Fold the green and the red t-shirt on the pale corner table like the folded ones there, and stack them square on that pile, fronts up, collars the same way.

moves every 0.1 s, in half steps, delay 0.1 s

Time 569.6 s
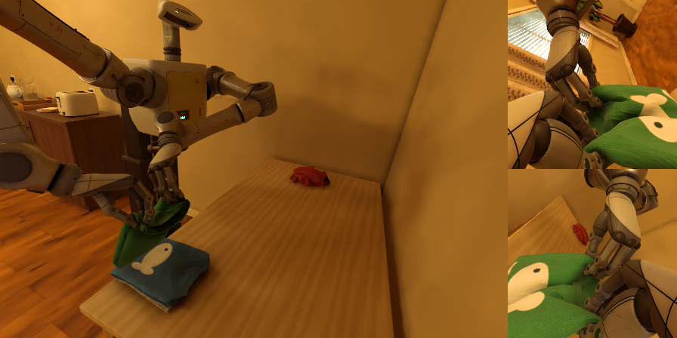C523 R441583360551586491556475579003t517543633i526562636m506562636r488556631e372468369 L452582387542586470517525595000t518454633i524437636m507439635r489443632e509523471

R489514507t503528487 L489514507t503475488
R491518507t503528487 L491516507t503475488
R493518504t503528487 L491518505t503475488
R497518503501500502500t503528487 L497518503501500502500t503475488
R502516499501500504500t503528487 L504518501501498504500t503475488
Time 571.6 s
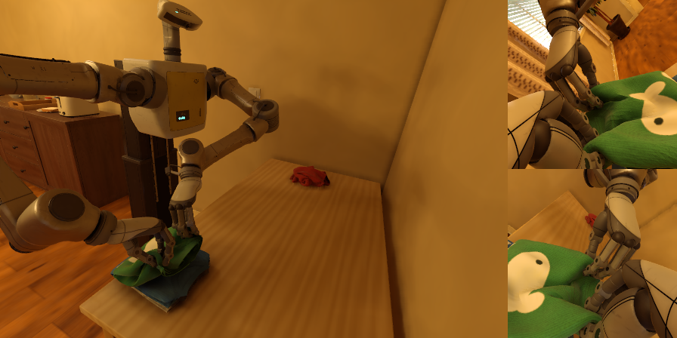C523 R452607355530596500561481577003t517543633i526562636m506562636r488556631e361511358 L463607381521595479511519597000t518454633i524437635m507439635r489443632e515540479

R512526497506500513500t503528487 L512526497504500513500t503475488
R510526497506500515500t503528486 L512526497506500513500t503475488
R510526497504500515500t503528486 L510526499506500515500t503475488
R510524499506500515500t503528486 L510526499506500515500t503475488
R508524500506500515500t503528487 L510524499504500515500t503475488
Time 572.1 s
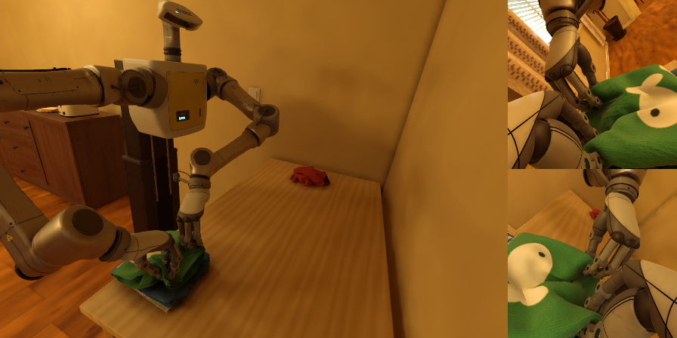C523 R455615354518598505563485576003t517543633i526562636m506562636r488556631e367521355 L466615380509598484509515598000t518454633i524437635m507439635r489443632e516544482

R506526500506500515500t503528487 L508526500504500515500t503475488
R506526500504500513500t503528487 L506526500506500515500t503475488
R504516499503500510500t503529487 L502518501505500509500t503475488
Rt503529487 L501508502501500504500t503475488
R499500502499500502500t503529486 L499500502t503475488
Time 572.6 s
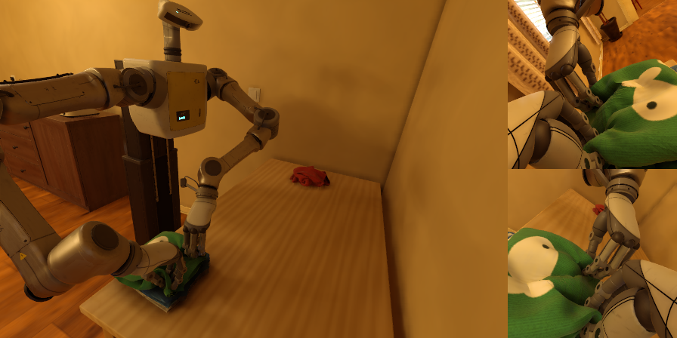C523 R456620353508599509564488576003t517543634i526562636m506562636r488556631e373526353 L467620380499599488508512599000t518454633i524437635m506439635r489443632e516547483

R499498504t503529486m500489495 Lt503475488
Rt503529486 Lt503475488
Rt503529486 Lt503475488
R497488503498500494500t503529486 L497486503498500494500t503475488
R495472504496500485500t503529486 L495470504494500487500t503475488e499480490
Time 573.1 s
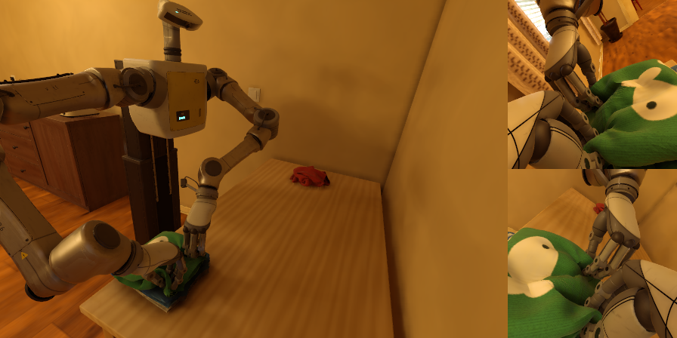C523 R456620353508599508564488576003t517543634i526562636m507562636r488556631e372525353 L467620380500599487508513599000t518454633i524437635m507439635r489443632e516547483

R491460507492500479500t503529486 L491460507493500481500t503475488
R488456508492500479500t503529486 L488458510492500479500t503475488
R486456508493500481500t503529486 L486456508492500479500t503475488
R486456508493500481500t503529486 L486456508493500481500t503475488
R484456509493500481500t503529486 L484456509493500481500t503475488
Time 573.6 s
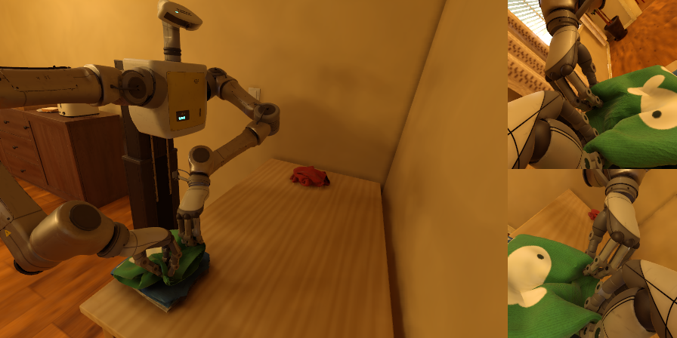C523 R454609354525597502562483577003t517543634i526562636m507563636r488556631e364514357 L465609381517597480511518598000t518454633i524437635m506439635r489443632e516541481

R482454509493500481500t503529486 L482456511493500483500t503475488
R477454513493500483500t503529486 L478454512494500485500t503475488e491470482
R473452514494500485500t503529486 L475454513494500485500t503475488e488466478
R471454516494498485500t503529486 L471456514494500485500t503475488
R473456516494498485500t503529486 L471456514494500485500t503475488
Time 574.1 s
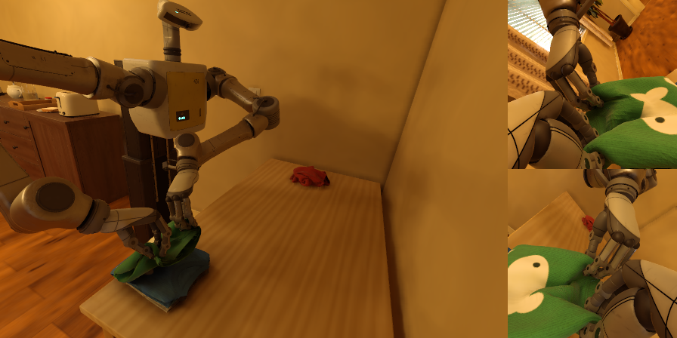C523 R449598356539592496559478578003t517543634i526562636m507563636r488556631e362494361 L460598383530592474513522597000t518454633i524437636m507439635r489443632e514534477

R473456516494500485500t503529486 L471456514496500487500t503475488
R471454514495500489500t503529486 L471456514497500488500t503475488
R469456515495500491500t503529486 L469456515497500490500t503475488
R467458515496500493500t503529486e527442524 L467458517496500493500t503475488e483474482
R469464517498500492500t503529486 L467466517496500493500t503475488
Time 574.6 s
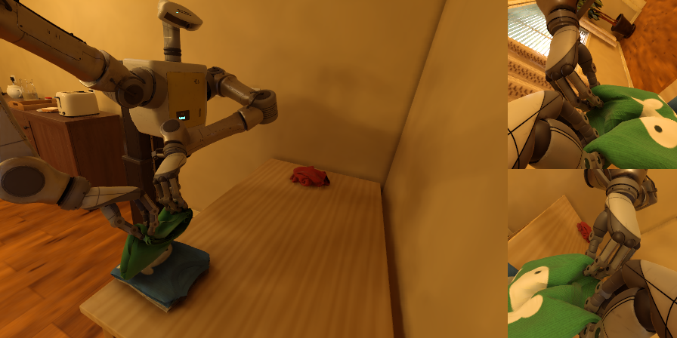C523 R442587360547588492557476579003t517544634i526562636m507563636r488556631e372472367 L453587387538588471516525596000t518454633i524437636m507439635r489443632e511528473

R471472516498500492500t503529486 L473474514498500492500t503475488
R477484513t503529487 L476484511498500494500t503475488
R478494510t503529487 L478494510t503475488e486518494
R480500510t503529487 L480500512t503475488e489528497
R482502511t503529486r500499500 L482502511t503475488e489532499
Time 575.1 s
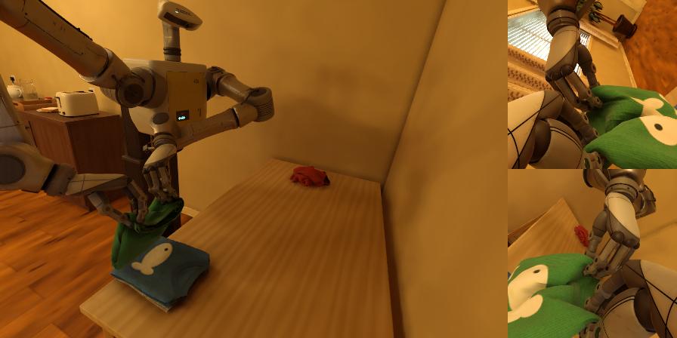C523 R436584362550586492556475579003t517544634i526563636m507563636r488556631e374466370 L447584389542586470516526595000t518454633i524437636m507439635r489443632e507529471

R486502510t503529486 L486502508t503475488e489530499
R489502507t503529486 L489502507t503475488e492532502
R493506506t503529486 L493506506t503475488
R497510503t503529486 L497510503t503475488
R499508502t503529486 L499508502t503475488
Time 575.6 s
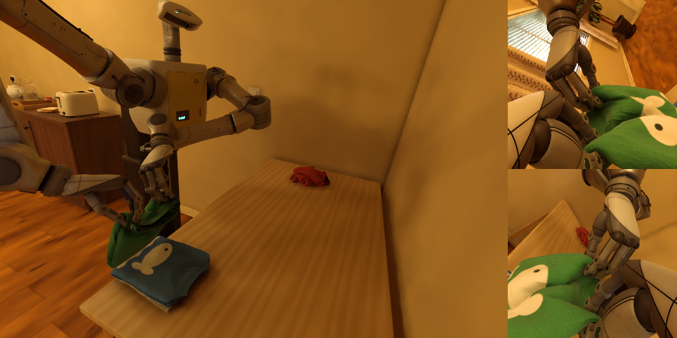C523 R434585363550586492556475579003t517544634i526563636m507563636r488556631e374467369 L445585390542586470517525595000t518454633i524437636m507439635r489443632e506535471

Rt503529486 Lt503475488
Rt503529486 Lt503475488
Rt503529486 Lt503475488
Rt503529486 Lt503475488
Rt503529486 Lt503475488
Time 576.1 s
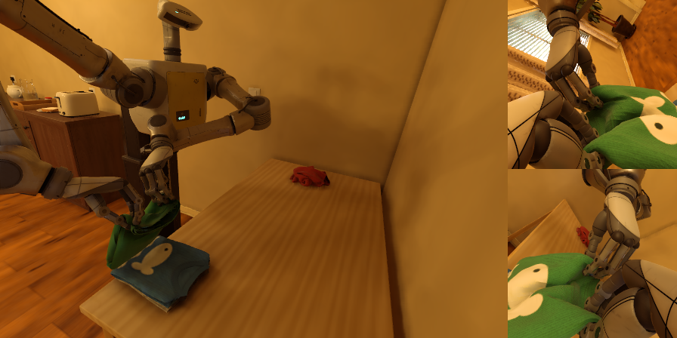C523 R434586363550586492556475579003t517544634i526563636m507563636r488556631e373468369 L445586390542586470517525595000t518454633i524437636m507439635r489443632e506535471

Rt503529486 Lt503475488
R499502502t503529486 L501502502t503475488
R501510502t503529486 L501510502t503475488
R502514501t503529486 L502516501t503475488
R504516501501500502500t503529486 L504516501501500502500t503475488
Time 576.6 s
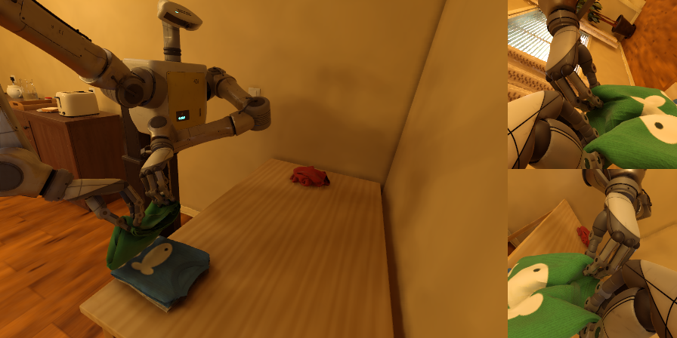C523 R434588363550586492556475579003t517544634i526563636m507563636r488556631e372470368 L445588390542586470517525595000t518454633i524437636m507439635r489443632e506536471

R510514497501500504500t503529486 L510514497501500504500t503475488
R516512498502500506500t503529486 L517514495502500506500t503475488
R519512495502500506500t503529486 L521514494502500508500t503475488
R523512494502500506500t503529486 L523514494502500508500t503475488
R525514491502500506500t503529486 L525512491502500506500t503475488
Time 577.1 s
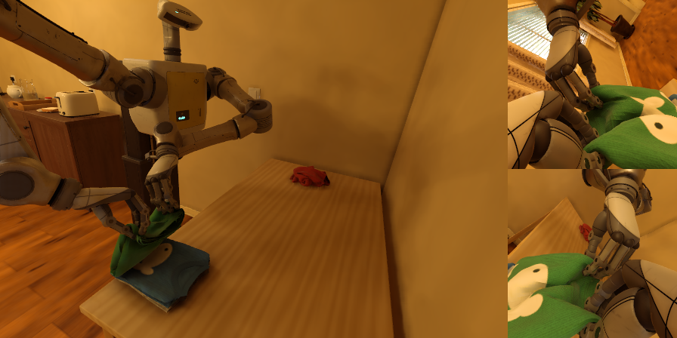C523 R439592361546588493557476578003t517544634i526563636m507563636r488556631e370476365 L449592388537588472515524596000t518454633i524437636m507439635r489443632e509539474

R525514491502500506500t503529486 L525514491504500505500t503475488
R523516492502500506500t503529486 L523516492504500505500t503475488
R521518494504500507500t503529486 L523518494502500508500t503475488e511506511
R521520494505500509500t503529486 L523522494503500510500t503475488e512510513
R523520494505498511500t503529486 L523524494503500512500t503475488e512510513
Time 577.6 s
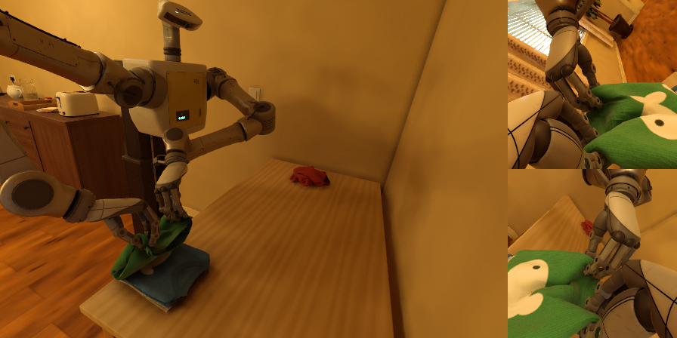C523 R445598359540592496559478578003t517544634i526563636m507563636r488556631e365487362 L455597385532591474514522596000t518454633i524437636m507439635r489443632e512541477

R523522492503500512500t503529486 L523524492503500512500t503475488
R520526490503502512500t503529486 L523526492503500512500t503475488
R521526492505500509500t503529486 L523526494505500511500t503475488
R519528495505500511500t503529486 L521528494505500511500t503475488
R520528497505500511500t503529486 L521528494504500513500t503475488
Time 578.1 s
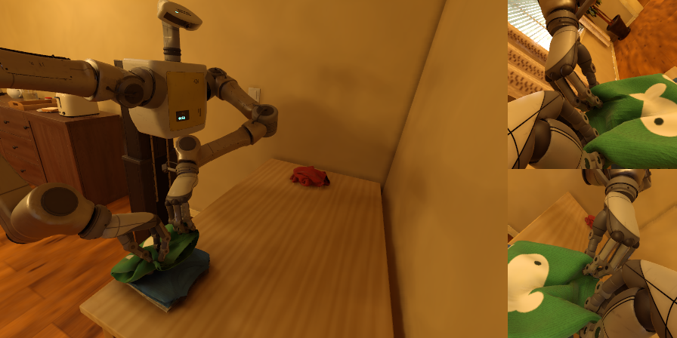C523 R450605356531595500561481577003t517544634i526563636m507563636r488556631e359508359 L461605383522595479511519597000t518454633i524437636m507439635r489443632e515544481

R518526497506500513500t503529486 L517528495504500513500t503475488
R516526498506500515500t503529486 L517526495504500515500t503475488
R515526496504500515500t503529486 L515528496506500515500t503475488
R513528496504500515500t503529486 L515530496506500515500t503475488
R513530496506500515500t503529486 L513530496506500513500t503475488
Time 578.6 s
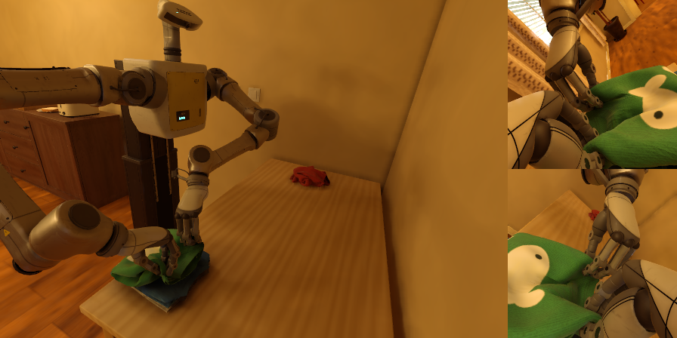C523 R454613354518598504563485576003t517544634i526563636m507563636r488556631e365520356 L465613381510598483509516598000t518454633i524437635m507439635r489443632e516549484

R512530497506500515500t503529486 L512530497504500515500t503475488e499508502
R512530497506500513500t503529486 L512530499504500515500t503475488e498508501
R510524499503500512500t503529486 L512526499503500512500t503475488
R504514501502500508500t503529486 L504514501502500506500t503475488
R501502502t503529486 L501502502501500502500t503475487
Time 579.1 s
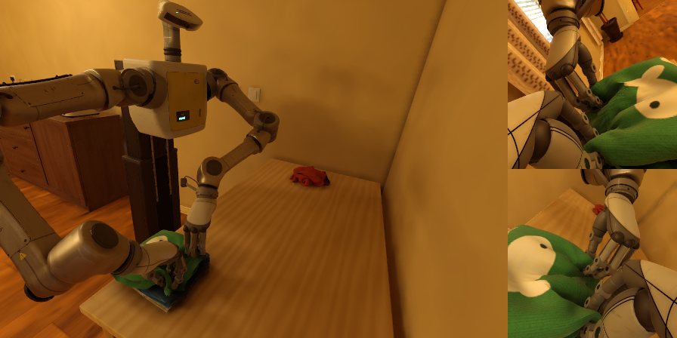C523 R457620353508599509565488575003t517544634i526562636m507563636r488556631e372528354 L467620380499599487508513599000t518454633i524437635m507439635r489443632e516551485

Rt503529486 Lt503475488
Rt503529486 L499498502t503475488
Rt503529486 Lt503475488
Rt503529486 Lt503475487
Rt503529486 Lt503475487
Rt503529486 Lt503475488
R501498502t503529486 L501498504t503475488
R501500498t503529486 L503500503t503475488
R503500495t503529486 L507502504t503475488r500501500
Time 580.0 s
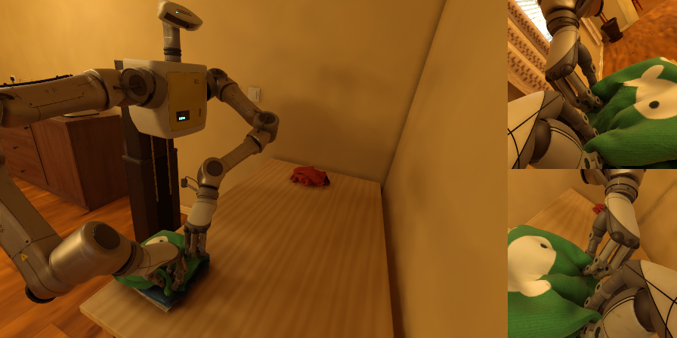C523 R457620353508599509565488575003t517544634i526562636m507563636r488555631e372528354 L468620380499599487508513599000t518454633i524437635m507439635r489443632e516551485

R502500493t503529486 L508502506t503475488
R502500493t503529486 L508500506t503475487
R501500496t503529486 L504500507t503475487
R497500497t503527487i496482493m499489495 L504500505t502477489i498518493
Rt501516494i497488496m499492497r500502500 L502498506t501487495i499513496m500505498r500498500
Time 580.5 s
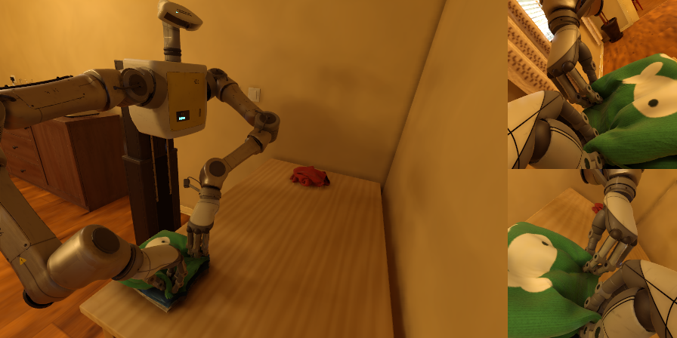C523 R457621351508599509565488575003t517544634i526562636m507563636r488556631e373529353 L469621381499599487508513599000t518454633i524437635m507439635r489444632e517551486

R498498499t500501499i499497499m500498499r500507500 L502498508t499502500i500504499m500500499r500494500
R498498499t499495500i500500499m500500499r500508500 L500498508t499508502i500500499m500498501r500493499
R495498497t499495500 L500498508t498509502i500499500r500494500
R495498497t499494500i500503499m500503499r500505500 Lt498509501i500497500m500496501r500495500
R495496497i500502500 L498498507t499505500i500497500m500497500
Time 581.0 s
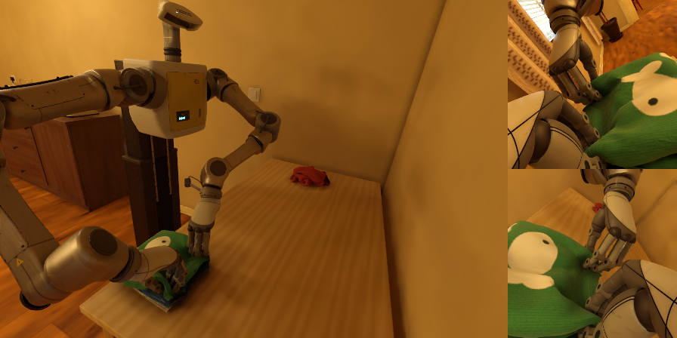C523 R456621350508599509564488575009t516538634i525564635m507563635r488563631e373529354 L470621382499599487508513599010t516462635i525436635m507437636r489437631e518551487

R495496497t499495500i501505500m500506500r500505500 L498498509t499504500i500495500m500495500r500495500
R495496497t500498500m500503500r500503500 L499496511t500500499i500498500m500499500r500498500
R495498497t499496500i500506500m500505500r500506500 L499496511t500503500i500495500m500497500r500496500
R493498496t500498500m500502500r500503500 L499496511t500502500i500498500
R493498496t499495500i499506500m500505500r500505500 L501498510t499505500i500494499m500495499r500495500
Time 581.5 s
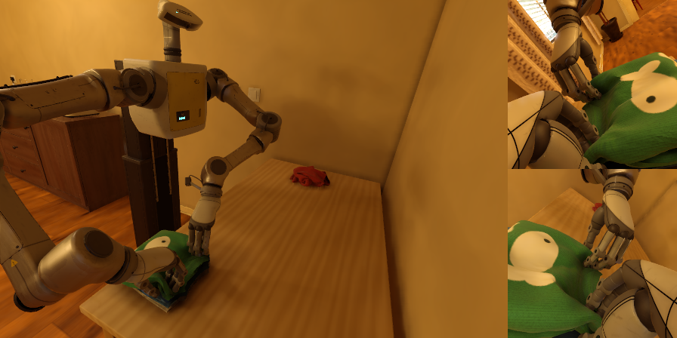C523 R455621349508599509565488575022t516532634i525571635m507570635r488570631e372528354 L470620384499599487508513599020t516467634i525430636m507432636r488431632e519552488

R493496496t500497500i500503500m500502500r500502500 L501498510t500502500i500499500m500498500r500498500
R493496496t499494500i500505500m500505500r500505500 L499498513t499505500i500497500m500495500r500495500
R493496496t500497500i500502500m500502500r500503500 L499496513t500502500i500500501m500498500r500498500
R495496497t499495500i500504500m500505500r500505500 L499496511t499505500i500496500m500495500r500495500
R495496497t500498500i500499500m500502500r500502500 L500496508t500502500i500499500m500499500r500498500
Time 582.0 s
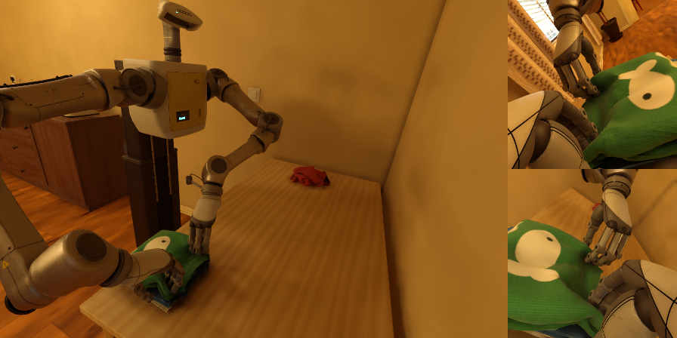C523 R454620347508599509565488575034t515526634i525578635m507576635r488576631e372528354 L470620386499599487508513599030t515472634i525426636m507426635r488426632e520552490

R495496497t499495500i500502500m500505500r500505500 L498498509t499505500i500496499m500496500r500495500
R495494497t500497500i500501500m500502500r500502500 L498494509t500502500i500499500m500499500r500499500
R496488499t499494500i500504500m500505500r500505500 L498488509t499504500i500496500m500496500r500496500
R496480499t500498500i500501500m500501500r500502500 L500480506t500502500i500499500m500498500r500499500
R496472501t499496500i500504500m500504500r500505500 L500472506t499505500i500496500m500495500r500495500
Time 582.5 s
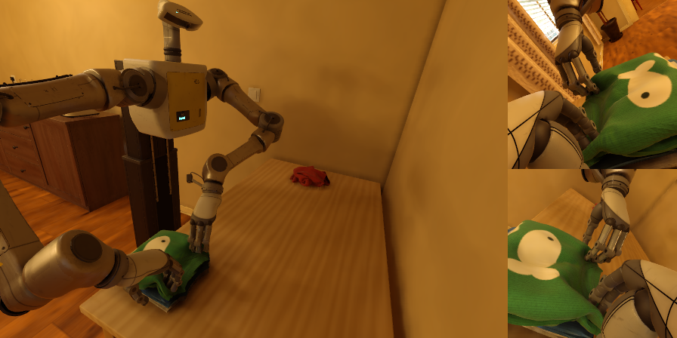C523 R453619346508599509565488575044t514521634i525581636m507581635r488581631e371526354 L470619388499599487508513599039t514477634i525421636m507422636r488421632e522551491

R496466501t500498500i500501500m500501500r500502500 L500466506t500502500i500499500m500498500r500498500
R496460499t499496500i500504500m500504500r500504500 L500462506t499504500i500496500m500496500r500495500e511464495
R496458499 L500460508t499505500i500495500m500495500r500495500e511464493
R494458500 L500458508t499504500
R492456500 L499456511
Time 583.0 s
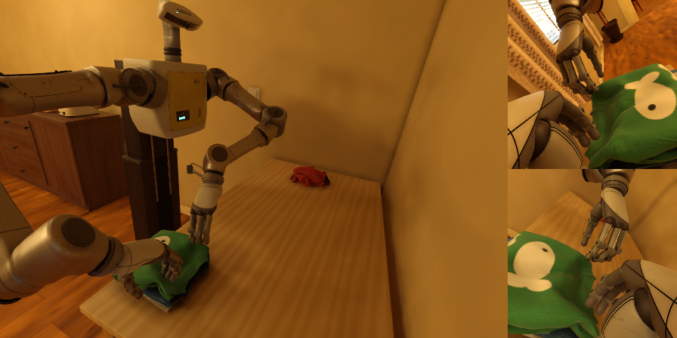C523 R452610345508599509565488575053t513516634i525585636m507585635r488586631e370519354 L470610389499599487508513599051t513483634i525416636m507416636r488415632e525544491

R491452496 L499452513
R489448497 L497448513
R489446497 L498446515
R487442497 L498442515
R485440498 L498440517e513450501
